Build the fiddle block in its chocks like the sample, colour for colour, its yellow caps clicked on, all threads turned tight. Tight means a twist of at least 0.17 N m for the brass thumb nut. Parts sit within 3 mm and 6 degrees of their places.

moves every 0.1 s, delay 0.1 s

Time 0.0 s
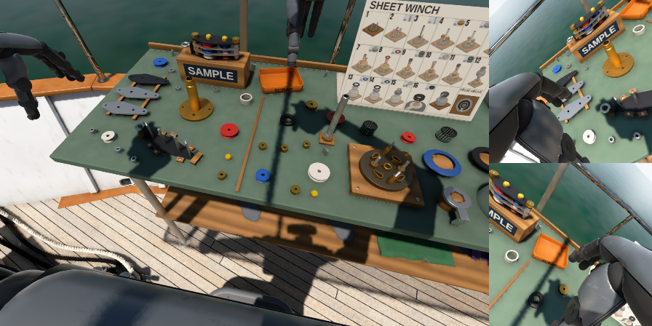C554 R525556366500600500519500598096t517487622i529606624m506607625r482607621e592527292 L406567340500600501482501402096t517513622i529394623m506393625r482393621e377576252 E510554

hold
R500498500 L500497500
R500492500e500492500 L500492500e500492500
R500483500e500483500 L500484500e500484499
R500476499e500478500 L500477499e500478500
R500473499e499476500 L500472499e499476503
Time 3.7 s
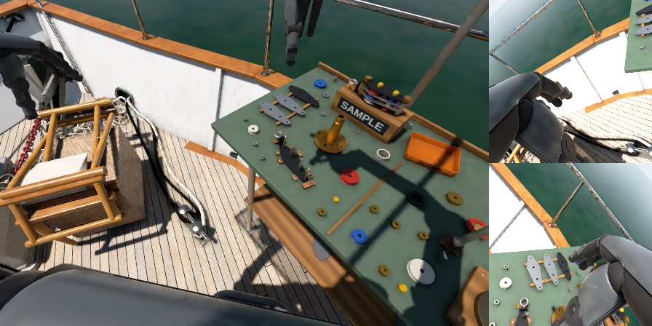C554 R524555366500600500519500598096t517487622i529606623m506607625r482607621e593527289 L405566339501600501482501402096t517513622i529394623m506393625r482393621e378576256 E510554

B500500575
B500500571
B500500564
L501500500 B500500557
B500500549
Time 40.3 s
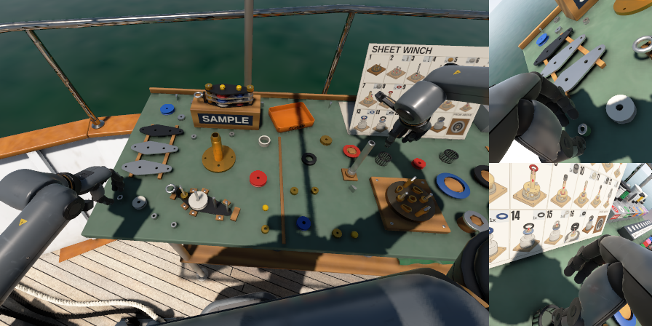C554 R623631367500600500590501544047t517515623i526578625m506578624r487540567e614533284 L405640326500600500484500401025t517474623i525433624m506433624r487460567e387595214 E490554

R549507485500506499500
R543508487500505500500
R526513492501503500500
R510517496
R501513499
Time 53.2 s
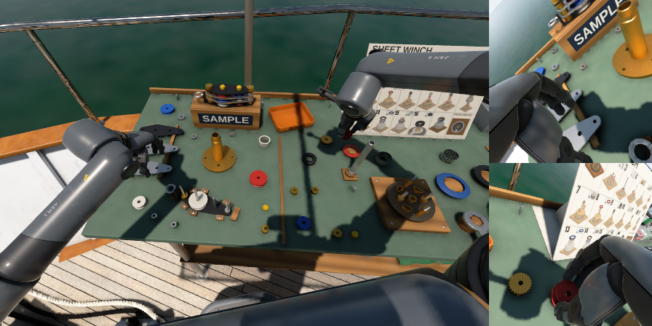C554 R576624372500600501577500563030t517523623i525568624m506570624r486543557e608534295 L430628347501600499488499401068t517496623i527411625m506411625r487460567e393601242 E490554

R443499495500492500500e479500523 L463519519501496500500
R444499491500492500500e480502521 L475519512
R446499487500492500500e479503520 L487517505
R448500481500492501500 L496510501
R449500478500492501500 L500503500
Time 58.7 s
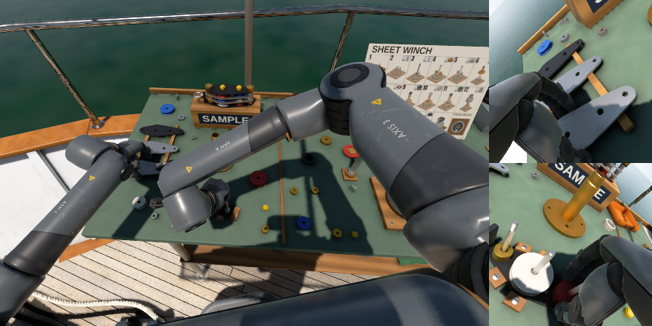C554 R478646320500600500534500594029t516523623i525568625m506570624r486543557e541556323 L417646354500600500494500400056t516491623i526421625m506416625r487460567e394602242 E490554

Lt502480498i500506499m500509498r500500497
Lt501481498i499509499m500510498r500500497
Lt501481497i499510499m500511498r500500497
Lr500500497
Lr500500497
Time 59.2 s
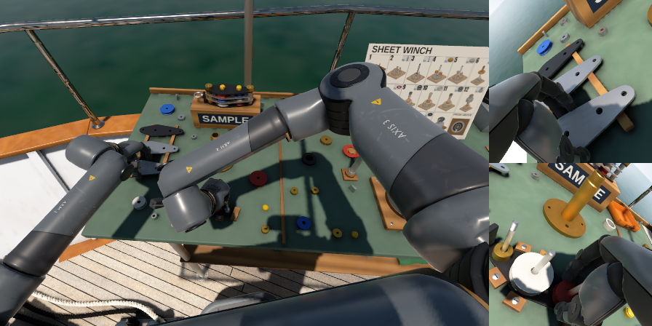C554 R477645320500600500534500594029t517523623i525568625m506570624r486543557e541556323 L417646354500600500494500400052t516488623i526421624m506418624r487459562e394602242 E490554

Lr500500497
hold
Rt502513498i500494499m500493498 Lt502481498r500499497
Rt501504499i500498499m500498499
Rt500499500i500501500m500501500
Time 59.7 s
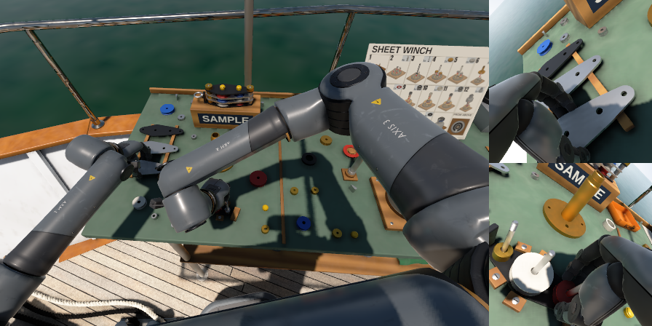C554 R477645320500600500534499594030t517523624i525568625m506570624r486543557e541556323 L417646354500600500494500400052t516488623i526421624m506418624r487459558e394602242 E490554

Rt500499500i500501500m500501500 Lr500499499
Rt500499500i500502500m500502500
Rt500498500i500503500m500502500
Rt500495500i501507500m500506500r500499501
Rt500494500i501508500m500506500r500499505
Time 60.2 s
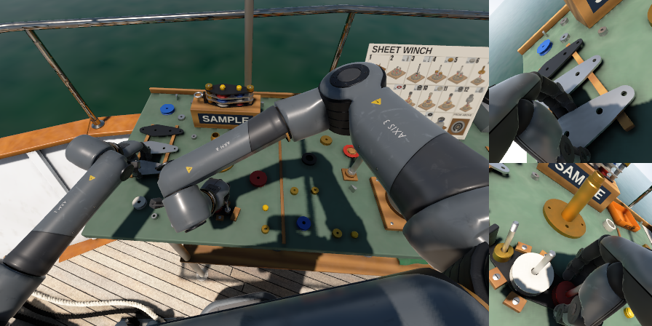C554 R477645320500600501534499594036t516520624i526572625m506573625r486543557e541556323 L417646354500600500494500400052t517488623i526421624m506418624r486458557e394602242 E490554

Rr500498506
Ri500502500r500498506
Rr500499505
hold
Rr500500502
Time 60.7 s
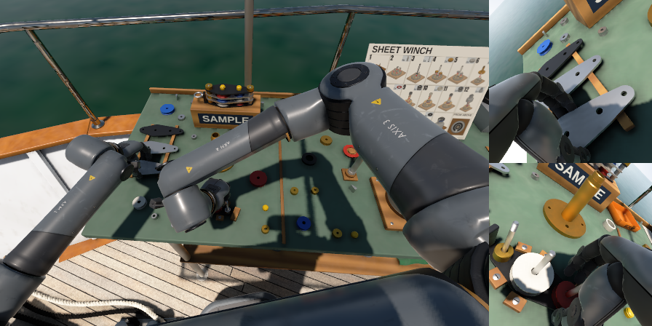C554 R477645320500600501534499594047t516515624i526578625m506578625r487540565e541556323 L417646354500600500494500400052t517488623i526421624m506418624r486458557e394602242 E490554

Rt501500500
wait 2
R500498500
R500490500
R500480500 L500498500
R501467501500499500500 L500491500
R504459505500498500500 L502483499
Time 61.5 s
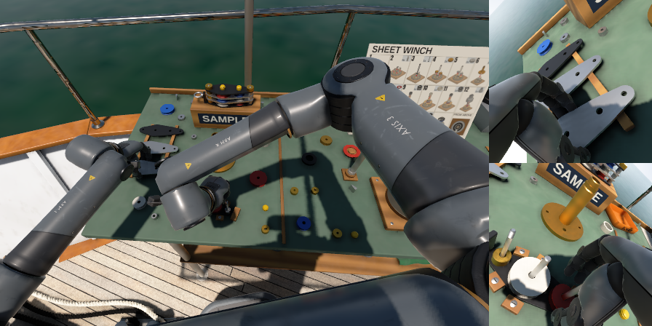C554 R477641320500600500534500594047t517514624i526578625m506578625r487540566e542553323 L417645354500600500494500400052t517488623i526421624m506418624r486458557e394602242 E490554

R510460516499495500500 L509473496500501500500
R517468528499491500500 L518466492500503500500
R523479538500488500500 L529467486500505500500
R526488543500487500500 L538473480500506500500
R527492545500486500500 L543477477499506500500
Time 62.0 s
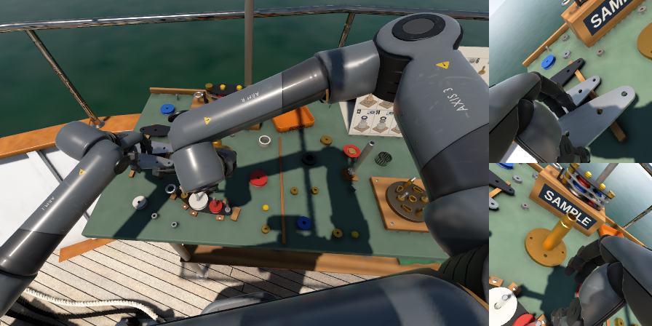C554 R484623331500600500522500598047t517514624i526578625m506578625r487540566e557539324 L424632350500600501490501400052t517488623i526421624m506418624r486458557e392600242 E490554

R527493546501486500500 L544481477499507500500
R527493547501486500500 L546488476500508500500
R526494545500486500500 L547495475500508499500
R525497542500486500500 L548499475499507499500
R522502538500488500500 L547500475499507499500
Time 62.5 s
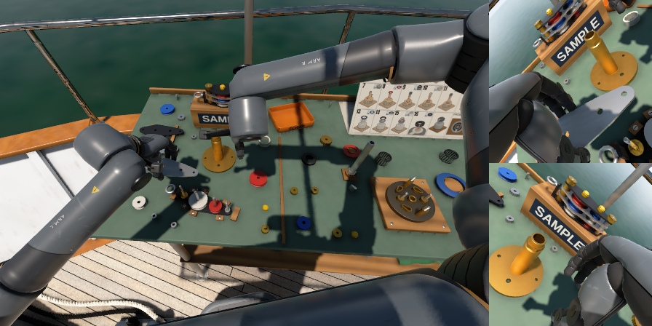C554 R498620356500600500496500600047t517514624i526578625m506578625r487540566e578533318 L447623337500600501478501403052t517488623i526421624m506418624r486458557e394603241 E490554

R515508526500492500500 L544499476500507500500
R508512514500495500500 L539501478500507500500
R503509505 L524508486
L510514494500502499500
L502511498
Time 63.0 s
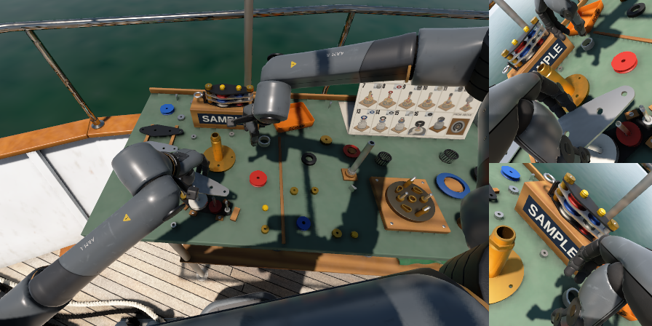C554 R505623368500600499482501598047t517514624i526578625m506578625r487540566e584535315 L468624326500600501467501406052t517488623i526421624m506418624r486458557e400607242 E490554

hold
L500501500
hold
hold
L500499500
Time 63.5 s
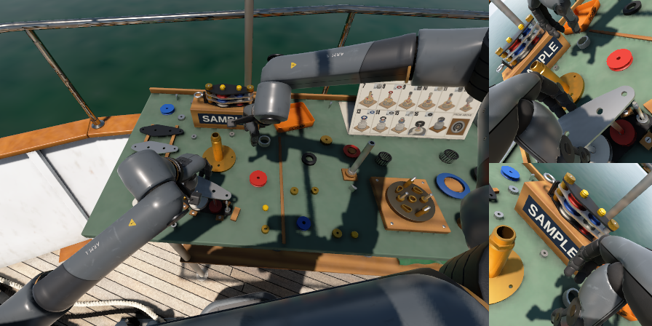C554 R505623368500600500482500598047t517514624i526578625m506578625r487540566e584535315 L469627326501600501466501406052t517488623i526421624m506418624r486458557e400608241 E490554

hold
L500498500
Le497497503
hold
hold
hold
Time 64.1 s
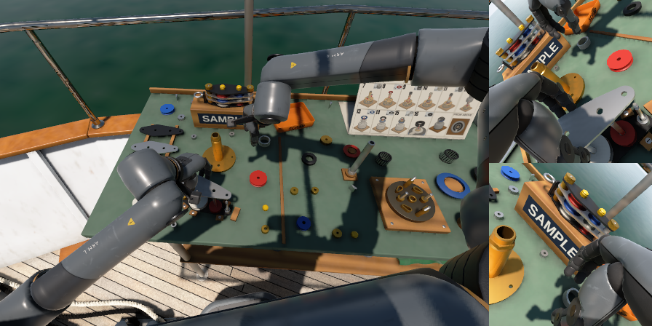C554 R505623368500600500482500598047t517514624i526578625m506578625r487540566e584535315 L469626326501600501466501406052t517488623i526421624m506418624r486458557e399607242 E490554

L500503495499500500500
L500506491t500480497
L500506492499500500500
L500504495499500500500
L500504499
L499505501
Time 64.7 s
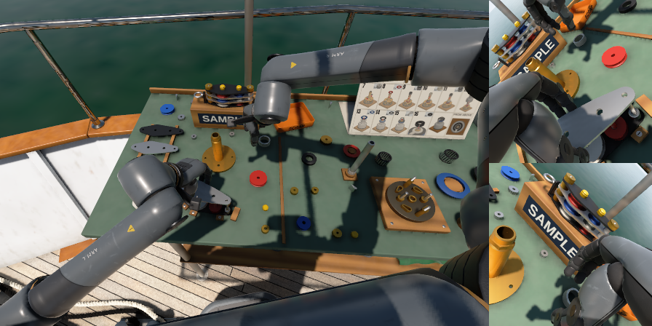C554 R505623368500600500482500598047t517514624i526578625m506578625r487540566e584535315 L469629323501600499466500406052t515488623i526421624m506418624r486458557e399607239 E490554

L499505502
L500505501t503481497
L500505500
L500505499
hold
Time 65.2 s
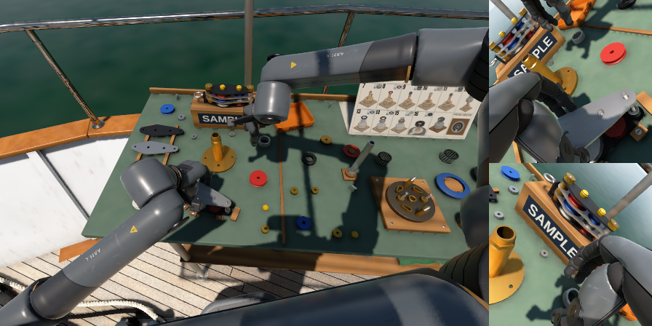C554 R505623368500600500482500598047t517514624i526578625m506578625r487540566e584535315 L469631324501600499467500406052t517488623i526421624m506418624r486458557e399607238 E490554

hold
hold
L500506500
L500513500
L500519499
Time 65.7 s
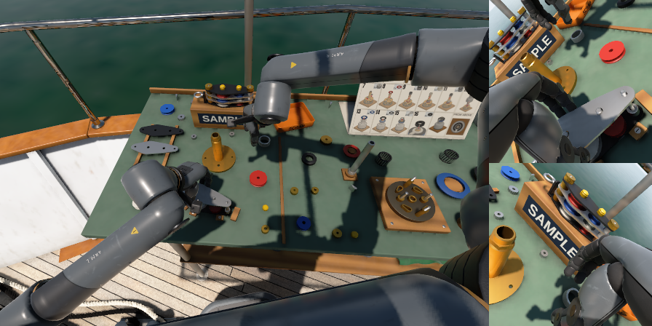C554 R505623368500600500482500598047t517514624i526578625m506578625r487540566e584535315 L469633323501600499467500406052t517488623i526421624m506418624r486458557e399607238 E490554

L501521499
L500518499
L500513499
L500507499
hold
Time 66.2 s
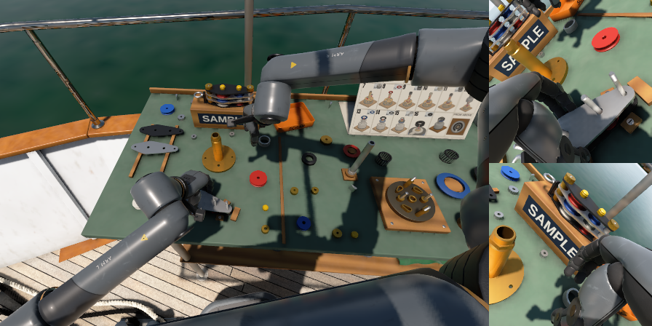C554 R505623368500600500482500598047t517514624i526578625m506578625r487540566e584535315 L469643323501600499467500406052t517488623i526421624m506418624r486458557e400609234 E490554

hold
Lt500490500i500504500m500505500
Lt500501500i500501500m500501500
Li500499500m500499500
Lt500501500i500498500m500498500
Lt500501500i500498500m500498500
Lt500502500i500497500m500497500
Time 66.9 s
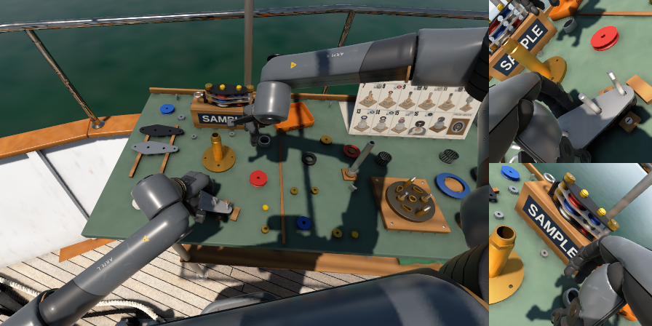C554 R505623368500600500482500598047t517514624i526578625m506578625r487540566e584535315 L469643323502600499467500406057t516491623i527419625m506416624r486458557e400609234 E490554

Lt500506500i501492500m500494500r500501504
Lm500495500r500502506
Lt500503500m500498500r500502506
Lr500501505
Lr500500504
hold
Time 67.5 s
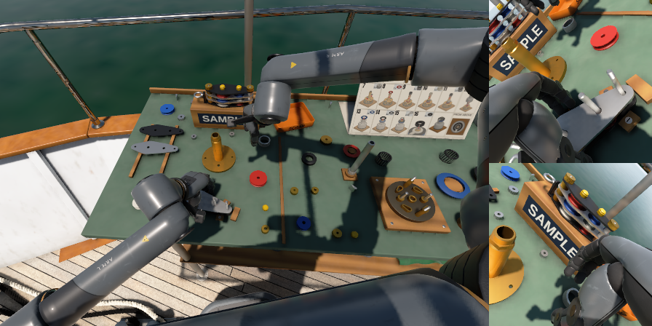C554 R505623368500600500482500598047t517514624i526578625m506578625r487540566e584535315 L469643323501600499467500406068t516496623i527411625m506411624r487460564e400609234 E490554

Lr500500502
hold
L500494500
L500484501
L503470501500501500500t501493500i499506500m500506500
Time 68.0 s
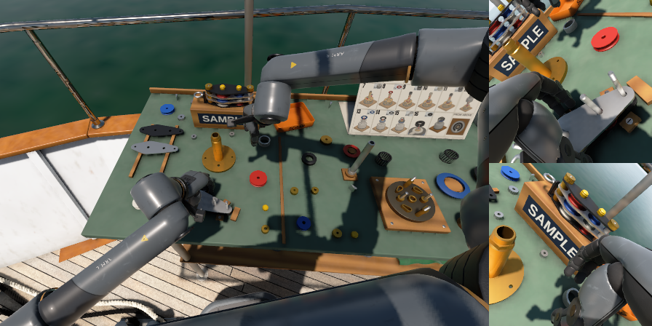C554 R505623368500600500482500598047t517514624i526578625m506578625r487540566e584535315 L469641323501600499467499406068t516496623i527411625m506411624r487460567e400609234 E490554

L509459502500503500500t501488500i499512500m500511500
L521459503500507500500t500487500i499512500m500512500
L536470504500512501500t500489500i499512500m500512500
L546482501500516501500t500491500i500505500m500505500
L548493496500518500500t500498500i500505500m500505500
